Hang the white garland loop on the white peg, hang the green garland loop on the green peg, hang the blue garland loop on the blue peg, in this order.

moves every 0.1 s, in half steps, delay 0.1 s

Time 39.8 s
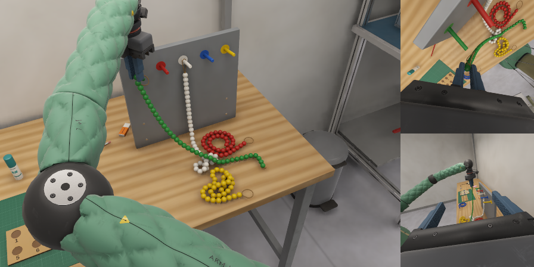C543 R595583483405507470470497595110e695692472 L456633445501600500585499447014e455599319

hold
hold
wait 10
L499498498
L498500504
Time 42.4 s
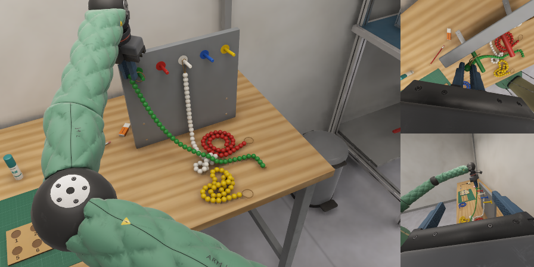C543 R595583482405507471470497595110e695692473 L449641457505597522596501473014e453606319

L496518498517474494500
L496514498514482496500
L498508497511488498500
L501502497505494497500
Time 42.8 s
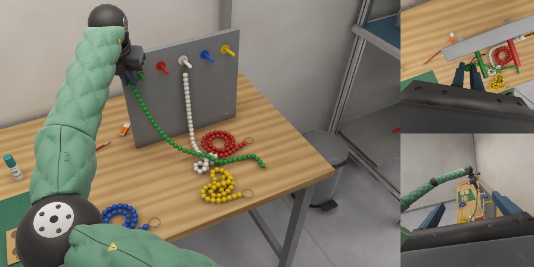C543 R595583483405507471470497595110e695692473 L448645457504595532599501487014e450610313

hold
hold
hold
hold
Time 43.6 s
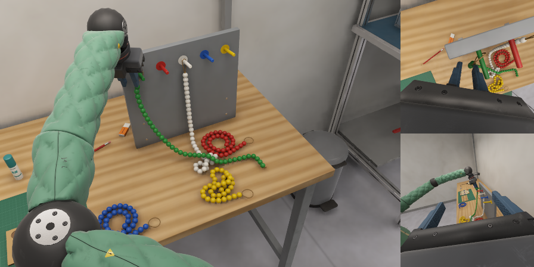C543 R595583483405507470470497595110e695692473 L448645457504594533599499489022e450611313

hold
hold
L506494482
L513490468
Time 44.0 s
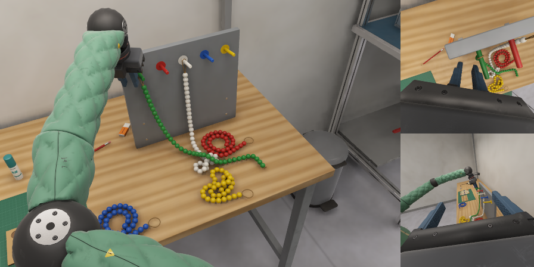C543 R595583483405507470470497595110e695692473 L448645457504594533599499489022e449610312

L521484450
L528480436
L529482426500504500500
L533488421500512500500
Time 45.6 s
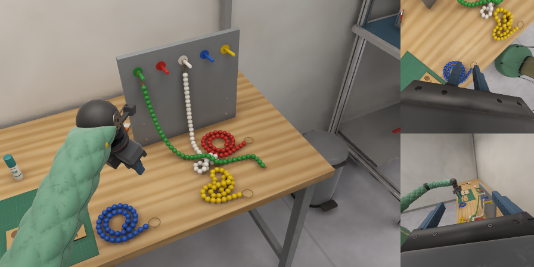C543 R595583482405507470470497595110e695692473 L454676395517596523578501437027e440628255

L488576446497522499500
L491572454498522501504
L494572459498522501500
L495568465498518501500
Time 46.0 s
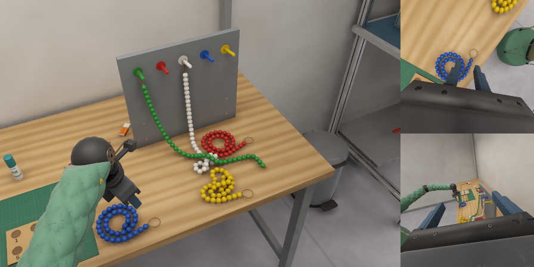C543 R595583483405507470470497595110e695692473 L452693385521596518566500425031e441636248

L497554472498514501500
L497536480498510501500e500512500
L499516491e499504510
L501502497500502500500e498502513
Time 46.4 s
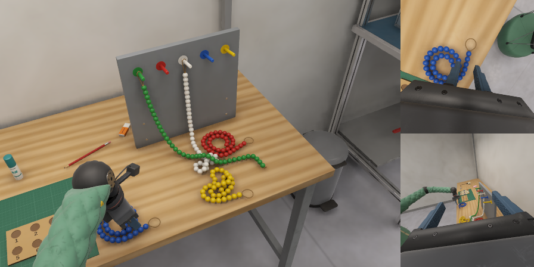C543 R595583483405507471470497595110e695692472 L451702381521596515560499420031e441638246

L501498497
hold
L501498497
L507504500
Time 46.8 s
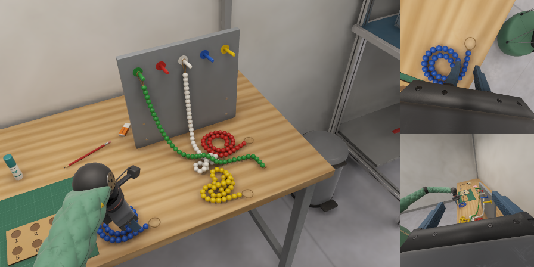C543 R595583483405507470470497595110e695692472 L451702381522596515560499420031e442638246

L514510503
L520518506
L524524509
L519524507
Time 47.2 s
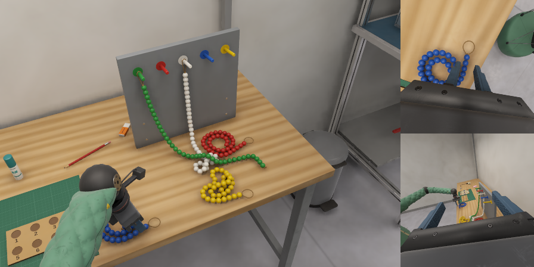C543 R595583483405507471470497595110e695692472 L455706383522596515560499420031e441640248

L513520506501502502500
L511522503
L508522502500500500500
L506520501
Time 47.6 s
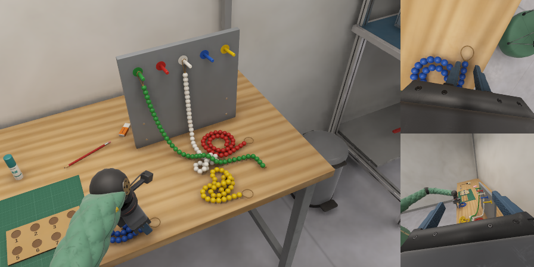C543 R595583483405507470470497595110e695692472 L458712384521597515559500419031e441643250

L503516501
L502508499
hold
hold
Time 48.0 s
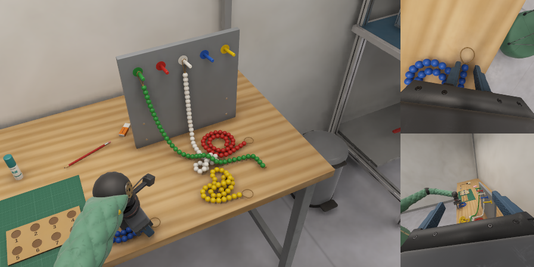C543 R595583483405507471470497595110e695692472 L458714384521597515559500419031e441644251

L501498497500500500469
hold
hold
hold
hold
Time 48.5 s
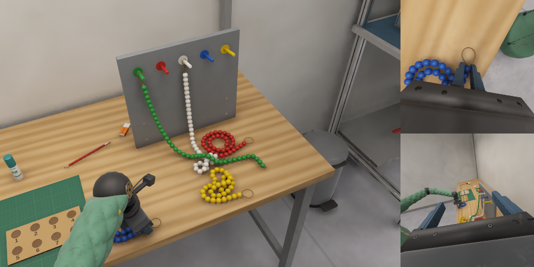C543 R595583483405507470470497595110e695692472 L458714384521597515559499419014e441644251

hold
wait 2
L501486497
L501472497
L500456500
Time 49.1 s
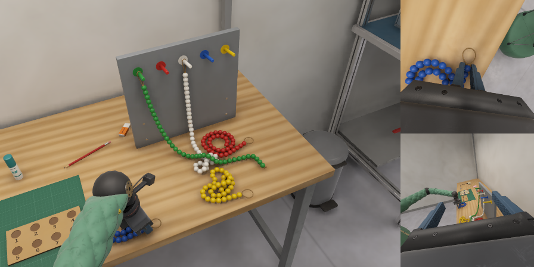C543 R595583483405507470470497595110e695692472 L458712384521597515559499419014e441643250

L502442503e497478514
L504430510500494500500e496468517
L505422516500488500500
L506410522500484500500
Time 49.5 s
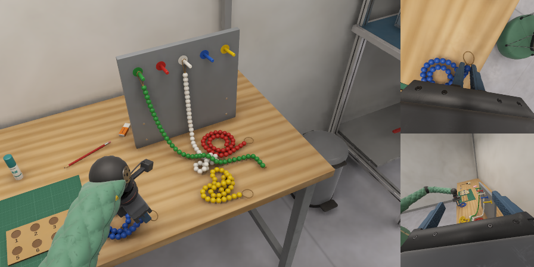C543 R595583483405507470470497595110e695692473 L459698387520597516563500422014e441636252

L508406528500482500500
L508402532500482500500
L508400533500482500500e498460539
L508400533500482500500e499454545
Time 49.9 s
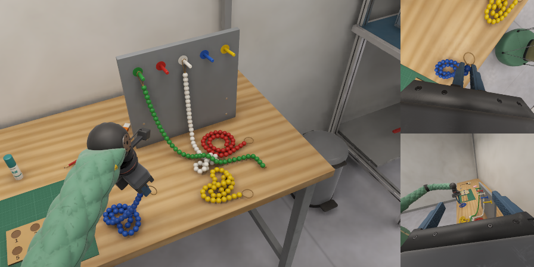C543 R595583483405507470470497595110e695692473 L460674395518597519574500433014e440628257

L511402533500482500500
L513404537500482500500
L516406542502480499500
L519408547502478499500
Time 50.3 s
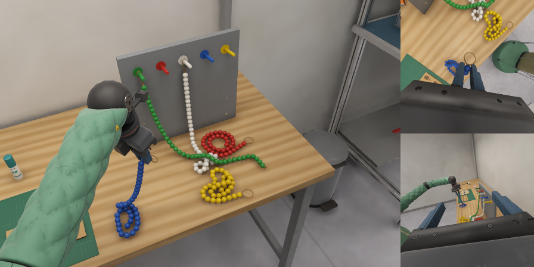C543 R595583483405507471470497595110e695692473 L463656403515597521582499443014e441619266

L523412549503478501500e507456561
L526416554503476501500e510454566
L528418558504474500500e512456570
L529424559503476498500e514460569
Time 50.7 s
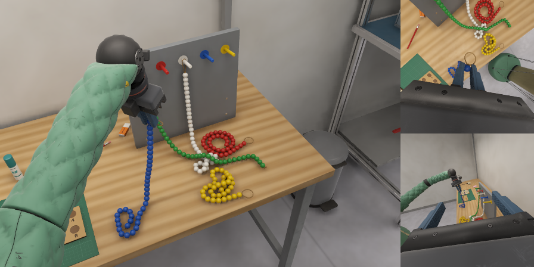C543 R595583483405507470470497595110e695692473 L468638415511596525591500459014e443608278

L533424564503474498500
L539436568504472500500
L545446569503472501500
L551462567498472501500
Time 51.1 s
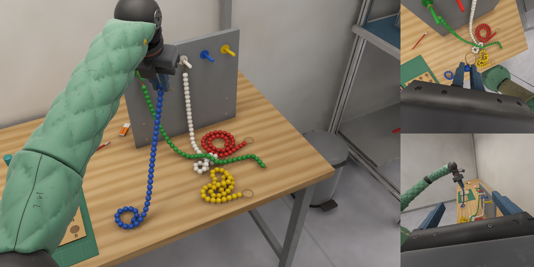C543 R595583483405507470470497595110e695692473 L477624431507596528598500478014e447599294

L554478565493472500500
L556500557487474498500e538472596
L561514554480474498500
L561526549478476499500
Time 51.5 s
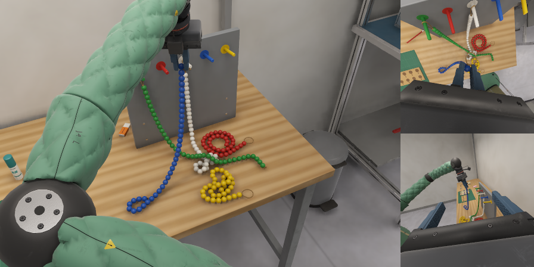C543 R595583483405507470470497595110e695692473 L491625446502598517600498501014e455591313

L562536547478476499500
L563542546480476498500
L559538543483478499500
L554534538484480501500
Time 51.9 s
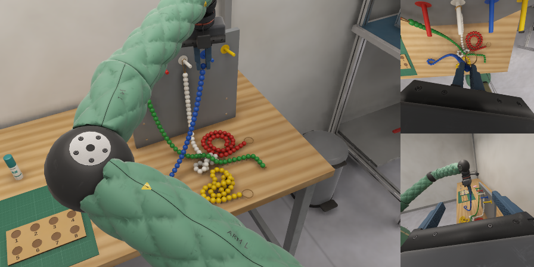C543 R595583483405507470470497595110e695691473 L504634457501600502598498519014e464590332

L547528530486484499500
L531518521490488499500
L519510512496492500500
L511502503497496499500
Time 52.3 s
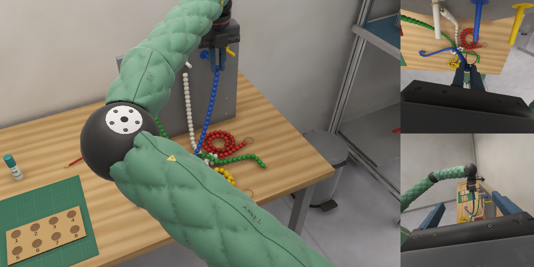C543 R595583483405507470470497595110e695691473 L510638462502600496596500527014e471591342

hold
hold
hold
hold
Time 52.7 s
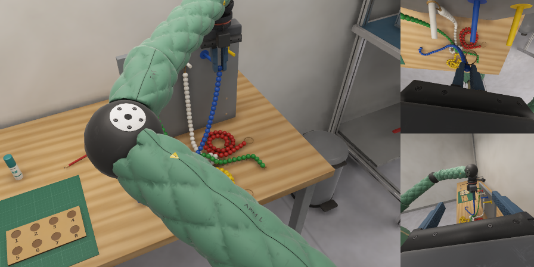C543 R595583482405507471470497595110e695691473 L511638462502600495596499527014e471591343

hold
hold
hold
hold
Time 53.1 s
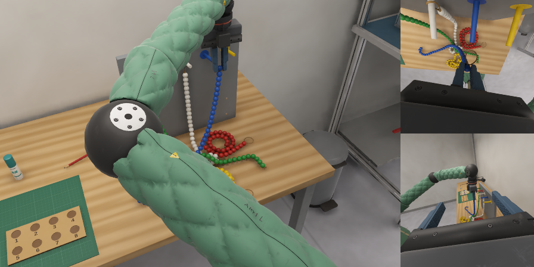C543 R595583483405507471470497595110e695691473 L511638462502600495596499527014e471591343

hold
hold
hold
hold
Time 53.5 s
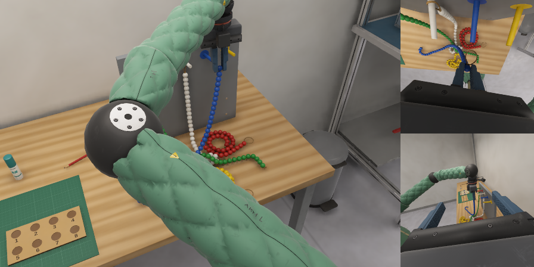C543 R595583483405507470470497595110e695691473 L511638462502600495596499527014e471591343

hold
L498496501500494500500
L495496508500488500500
L493494516500484500500
L492490521500484500500
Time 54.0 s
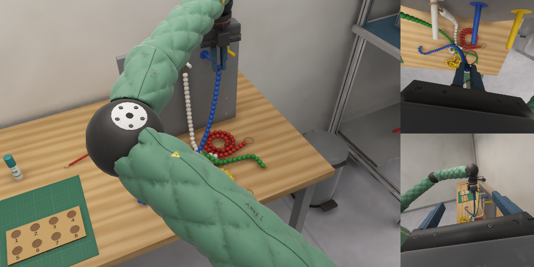C543 R595583483405507470470497595110e695691473 L510638463502600495594499533014e472591345

L490486525
L487486529
L486486530
L484488531
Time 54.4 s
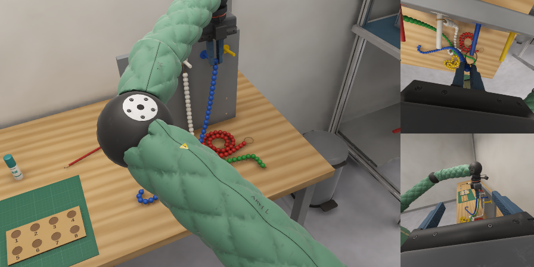C543 R595583483405507470470497595110e695691473 L507636471503600494592499538014e477591350

L477496528506498501500
L471502525512498504500e513510520
L462506514519498507500e496504498
L458508507523498511500e483508484
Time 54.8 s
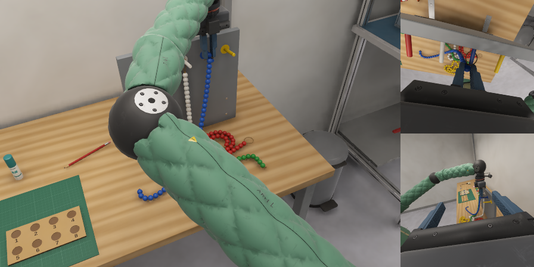C543 R595583483405507470470497595110e695691473 L500637477500600502592499539014e477591350

L468516505530498514500
L480524505533500515500
L491528505532500513500
L497528507531500512500
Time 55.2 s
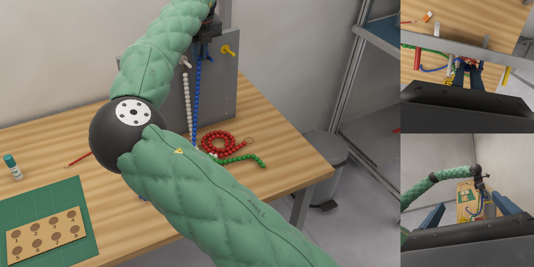C543 R595583482405507471470497595110e695691473 L495641479490597522592500540014e470592342

L498522504525500510500
L500514500517500508500
L496510498508498505500
hold
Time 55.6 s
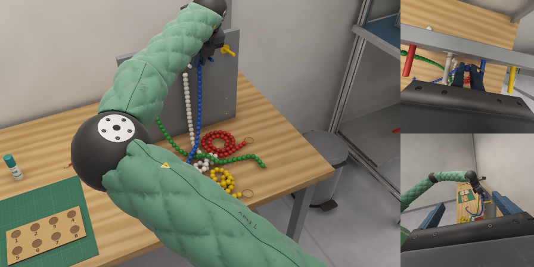C543 R596583482405507471470497595110e695691473 L496645480484591538592500540014e467592337

hold
hold
L495506496498500501510
L495506496498500501508
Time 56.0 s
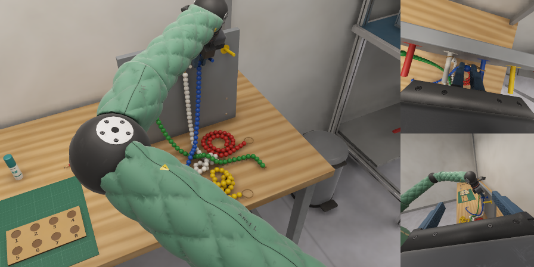C543 R595583483405507470470497595110e695691473 L496645480484591538592499540014e466593337

hold
hold
L504494495
L508490483
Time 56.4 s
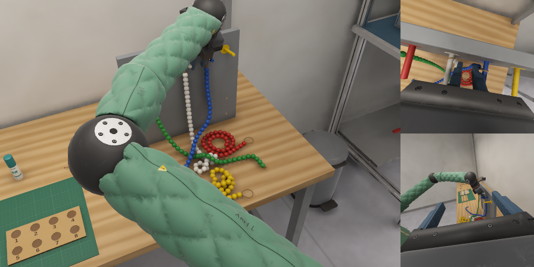C543 R595583483405507470470497595110e695691473 L495646480484591537592500540022e466593337

L512488469
L518484454
L525480438499500498538
L525470426
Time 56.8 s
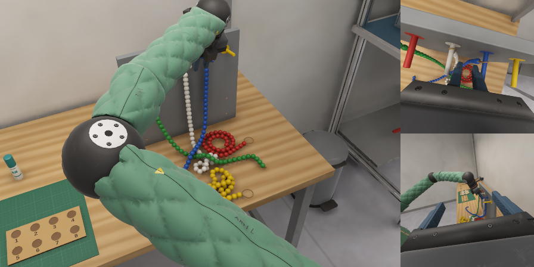C543 R595583483405507470470497595110e695691473 L498644473484591537592500540022e464590331

L523462423497500499500
L521452419496500498500e490474457
L518444414496500498500
L516440411494502499500
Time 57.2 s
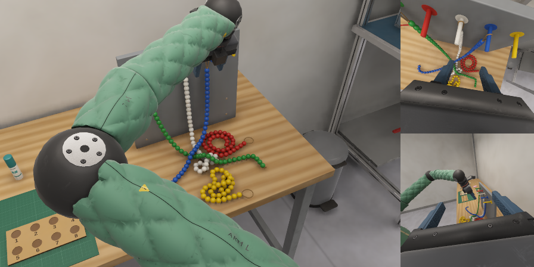C543 R595583483405507470470497595110e695692473 L504634454485592536592500540060e460583318

L516438411493502497500
L516442415
L514446419493500497500
L511456437
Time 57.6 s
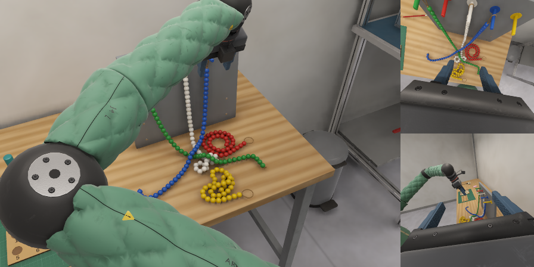C543 R595583482405507470470497595110e695692473 L507622436486593533592500539060e458578305

L509470457
L504484476
hold
L500496496
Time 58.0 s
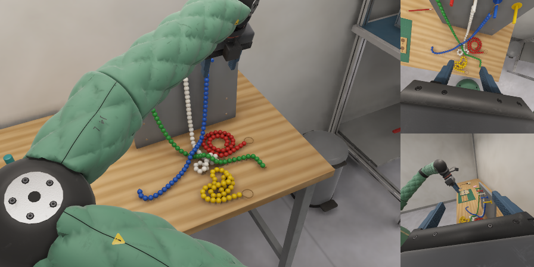C543 R595583483405507471470497595110e695692473 L508618431487594532592500539060e457576301

hold
L500496496500502500500
Le502500511
hold
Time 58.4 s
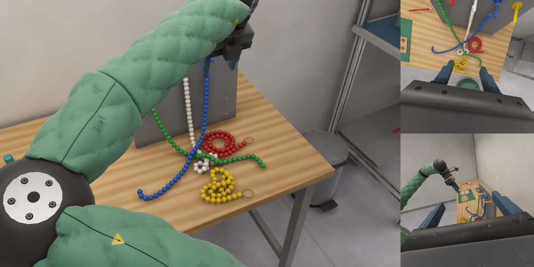C543 R595583483405507470470497595110e695692473 L508618430487594532592500538060e457576300

hold
hold
hold
hold
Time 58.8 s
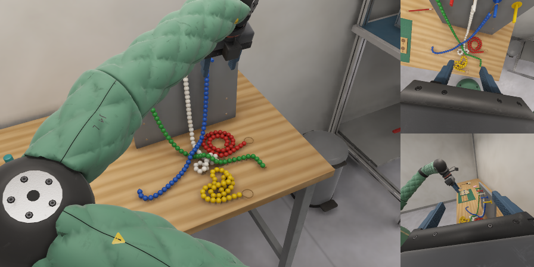C543 R595583483405507470470497595110e695692473 L508618431487594532592500538060e457575300

hold
hold
hold
hold
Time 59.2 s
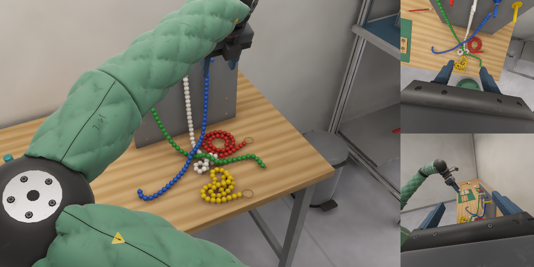C543 R595583483405507470470497595110e695692473 L508618430487594532592500538060e457575300

hold
hold
hold
hold
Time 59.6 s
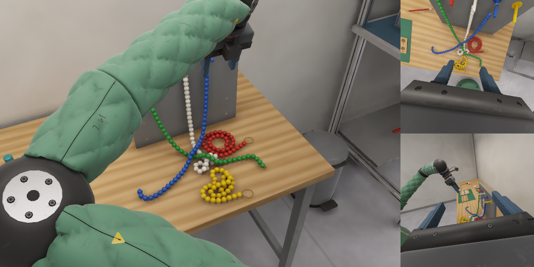C543 R595583483405507470470497595110e695692473 L508618430487594532592500538060e457575300

done
